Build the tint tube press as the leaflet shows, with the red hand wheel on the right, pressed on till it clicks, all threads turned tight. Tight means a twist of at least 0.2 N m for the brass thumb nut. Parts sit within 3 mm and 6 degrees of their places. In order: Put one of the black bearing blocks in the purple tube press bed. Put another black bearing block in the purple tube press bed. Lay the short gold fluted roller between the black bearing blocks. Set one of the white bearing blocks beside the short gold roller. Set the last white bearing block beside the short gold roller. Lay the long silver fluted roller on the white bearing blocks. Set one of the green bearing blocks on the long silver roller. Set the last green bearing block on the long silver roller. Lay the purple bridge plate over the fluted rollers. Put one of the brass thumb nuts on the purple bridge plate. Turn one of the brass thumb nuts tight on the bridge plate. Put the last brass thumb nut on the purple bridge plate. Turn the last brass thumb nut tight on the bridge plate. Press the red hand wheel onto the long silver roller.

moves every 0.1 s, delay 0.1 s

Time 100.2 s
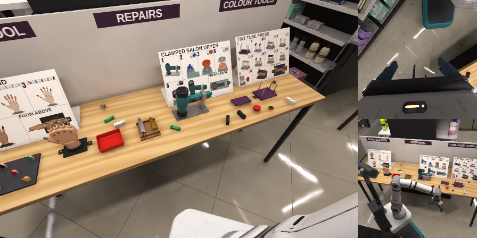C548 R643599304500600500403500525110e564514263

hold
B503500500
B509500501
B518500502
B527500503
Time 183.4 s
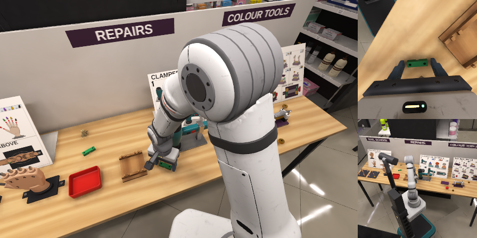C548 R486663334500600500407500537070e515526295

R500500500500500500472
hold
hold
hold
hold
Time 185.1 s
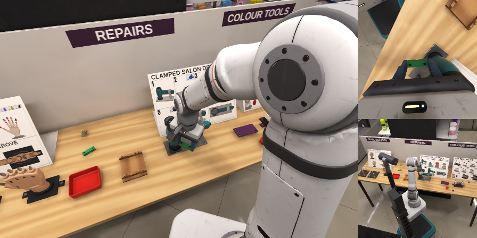C548 R507640344500600499413500549053e533517283

R558499527500511499500
R558499527500511499500
R558499528500511499500
R558499527500511499500
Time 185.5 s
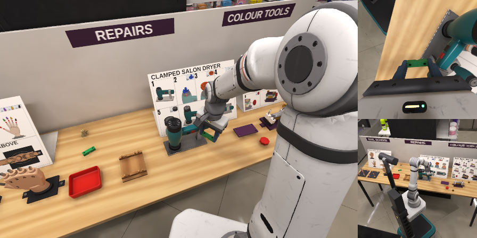C548 R534639357499600500423500564053e541518288

R558499527500511499500
R558499527500511499500
R558499527500511500500
R558499528501511500500
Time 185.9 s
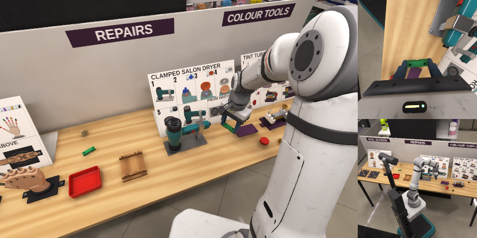C548 R557638368499600499434500575053e549521295

R558499528501510499500
R558499527500510499500
R558499527500511499500
R558499527500511499500
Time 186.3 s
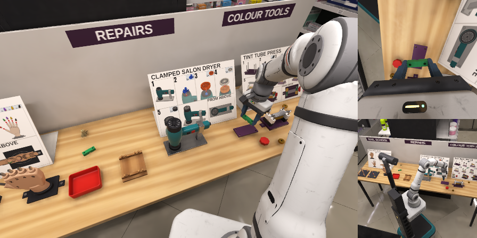C548 R581638379499600499445500584053e559527304

R557498527500511499500
R556498527501511500500
R554499526501510500500
R544502520500508499500
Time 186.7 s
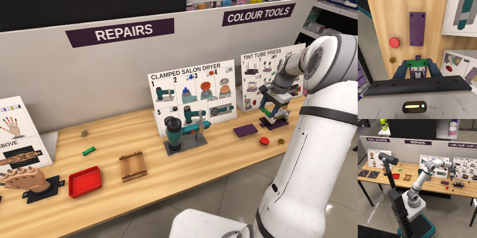C548 R604637390499600500459500591053e570535313

R527508512500505499500
R512509506
R503505502
hold
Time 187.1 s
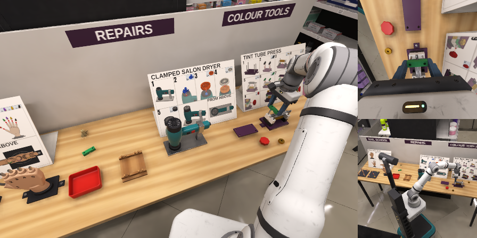C548 R614639395500600500465500594053e578543319

hold
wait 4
R500500499
R501500498500501500500
R501501498
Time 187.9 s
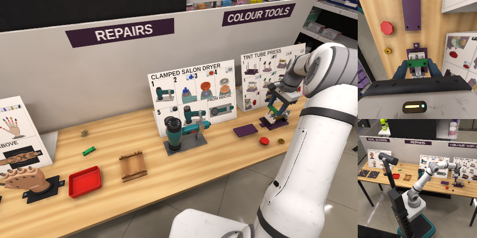C548 R614639395500600500465500594053e578543319

hold
R500502500
R500503500
R500504500
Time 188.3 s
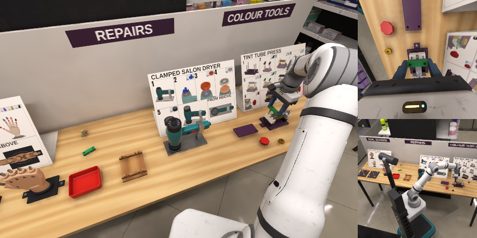C548 R615640395500600500466500594053e578543319

R500505500
R500504500
R500504499
R500504500
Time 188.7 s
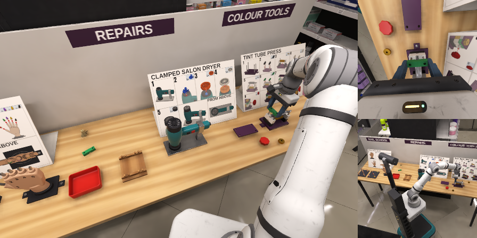C548 R615642395500600500466500594053e578544319

R501505502
R501504502
R500502499
R499502497
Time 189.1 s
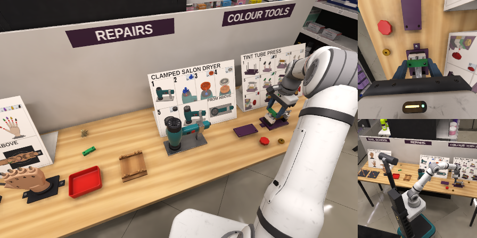C548 R615644395500600500465500594053e579545320

R500502497
R502501499
R501501500
R499501500
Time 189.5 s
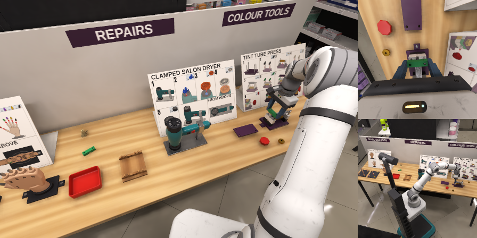C548 R615644394500600500466500594053e578544320

R497501501
R497502501
R498504500
R499506500
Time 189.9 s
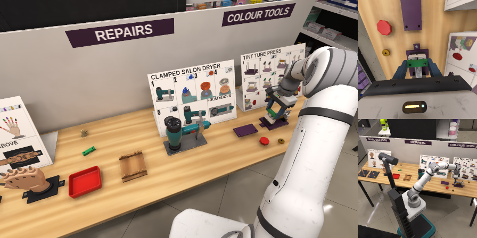C548 R614645395500600500466500594053e578544320

R499507500
R499507500
R500506500
R500505500
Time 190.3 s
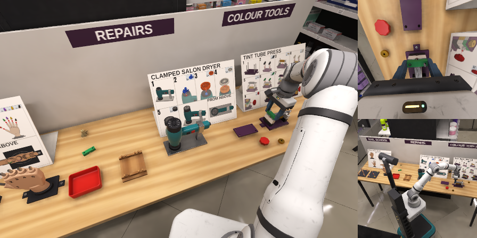C548 R614647395500600500466500594053e579545321

R500505499
hold
hold
R500501500500500500513
hold
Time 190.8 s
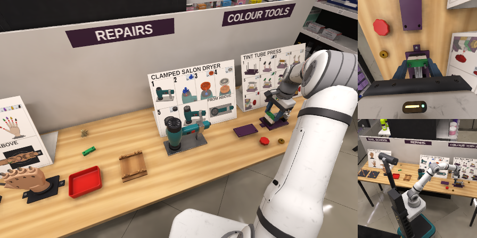C548 R615649395500600500466500594053e579546321

hold
hold
hold
R500494499
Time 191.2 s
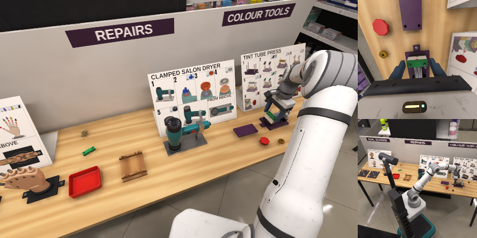C548 R614649395500600500466500594066e579546321

R500486500
R490478500500498500500
R475474500500494500504
R457479499500490500500
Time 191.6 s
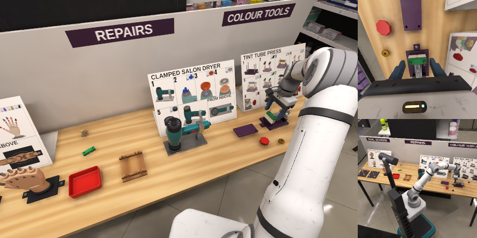C548 R614645395500600500466500594066e578544320

R444488499500486500500
R438496499500484500500
R436498500500484500500
R436497500500484500500
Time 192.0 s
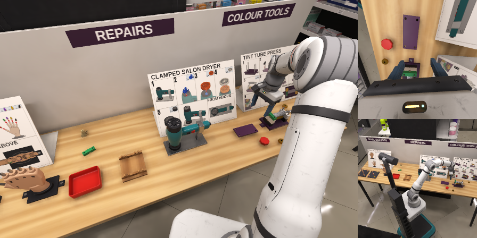C548 R592638394500600500448500586070e567537316

R436497499500484501500
R436497499500484501500
R436498499500485500500
R435498499500484500500
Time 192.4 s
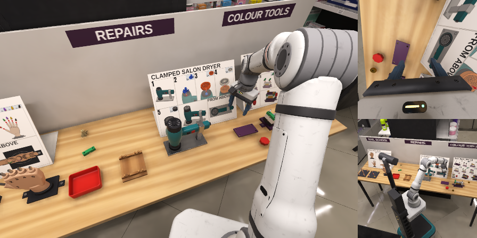C548 R566637394500600500430500572070e555533314

R436498498500484501500
R437498497499484501500
R437498496499484500500
R436498494500484500500
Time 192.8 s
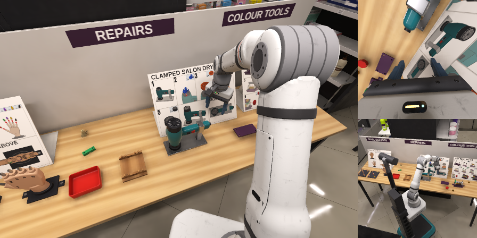C548 R540637393500600500416500554070e543531313

R436498493500484501500
R437497491500484501500
R437498490500484501500
R437498489500484501500
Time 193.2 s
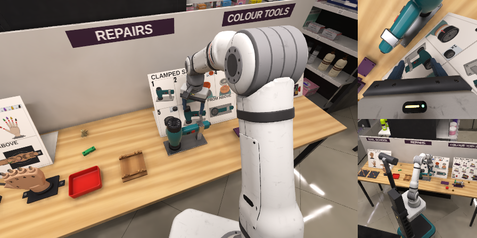C548 R513636390501600500406501533070e532532312

R437498488500484500500
R437499486500484500500
R437499484500484500500
R438498483500484501500
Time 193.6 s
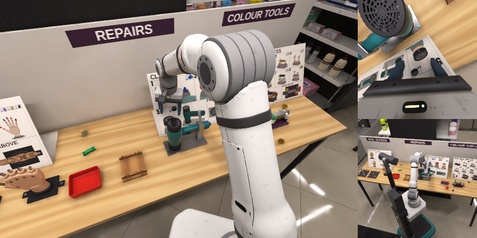C548 R487635385501600500401501511070e521533310

R439497482500484501500
R440498481500484501500
R440498479500484500500
R440498478500484500500
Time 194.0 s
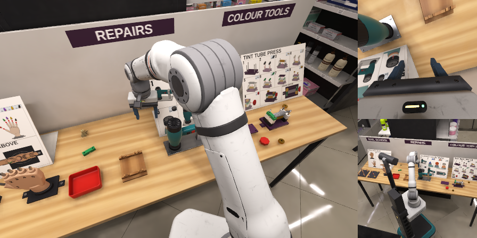C548 R462634377500600501401500488070e509536308

R440498478500484500500
R440499477499484501500
R440498477499484501500
R440498477500484501500
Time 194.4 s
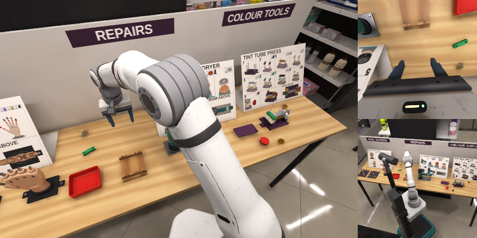C548 R440634369501600501405501468070e497542306

R440498477500484500500
R441502477500484500500
R443508478500483501500
R455523483500487501500
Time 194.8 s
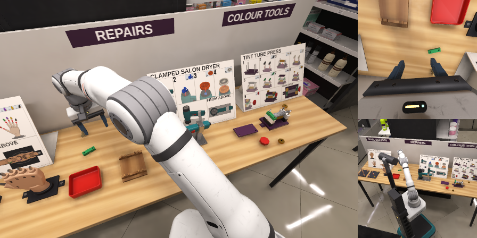C548 R412633359501600500417501445070e483552303

R472540489
R488544496500498500500
R497533499
R500518500
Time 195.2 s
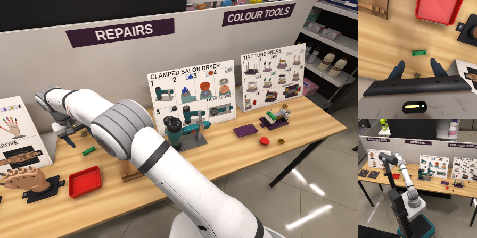C548 R399646353501600500424501435070e473564303

hold
hold
hold
hold
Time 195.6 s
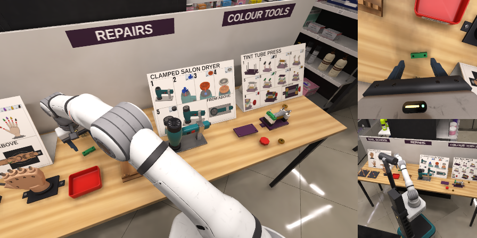C548 R399651353500600500424501435070e472565304

R500501500
R500506499
R499513497500501500500
R499520497
R500524498
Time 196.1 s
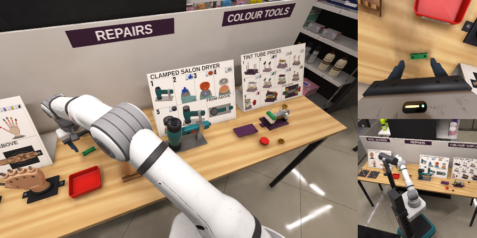C548 R399654353500600500424500435070e472566304

R500522499
R500517500
R500509500
hold
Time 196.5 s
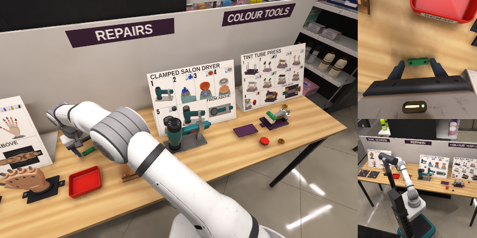C548 R399662352500600500424501436070e470570305

hold
hold
R500500500500500500472
hold
hold
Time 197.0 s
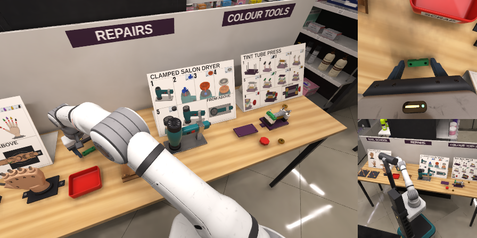C548 R399663353500600500424501436069e470570305

hold
hold
hold
R500498500
R500491500
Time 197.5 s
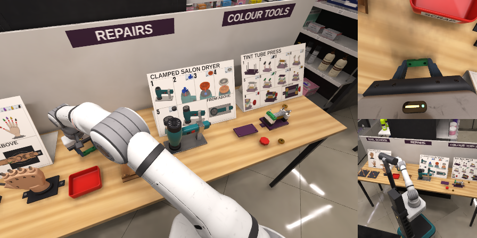C548 R399663353500600500424501436053e470570305

R500481501
R500463501
R502450502
R511444505500503500500
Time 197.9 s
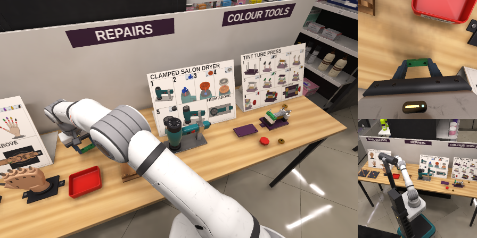C548 R399656353500600500424500436053e472567304

R524449510500506500500
R540466516500510500500
R553485520500513499500
R559496523500514499500
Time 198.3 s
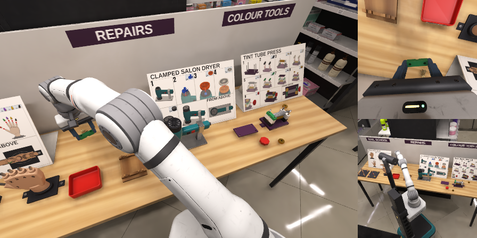C548 R408636357500600501419500442053e480554303

R561498523500514499500
R561499523500514500500
R561499522500515500500
R560499523500515500500
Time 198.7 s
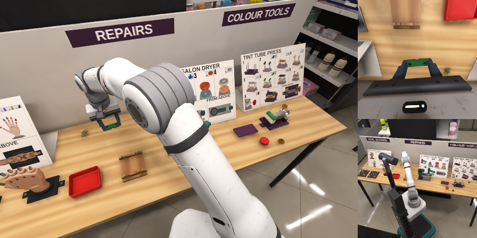C548 R432635366500600501409500459053e494543305

R560499523500514499500
R560499522500514499500
R560499522500515500500
R561498521500515500500
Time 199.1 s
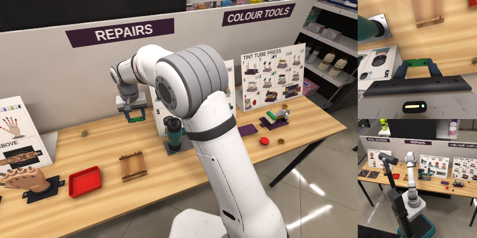C548 R457635376500600500402500479053e507537308

R561499520500514500500
R561499519500514499500
R562499518500514499500
R562499517500515499500
